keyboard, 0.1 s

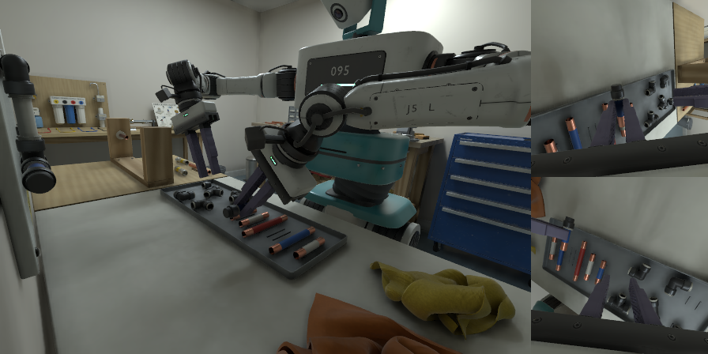R -140 169 630, 31 93 -21, -78 37 50, 38. L -34 196 470, -45 76 46, -53 -65 55, 14. Base. Camera 282, 1 27 96, 100 -5 0

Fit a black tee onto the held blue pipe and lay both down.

R> a2 f7 w25 i2 q3 j3 L> x14
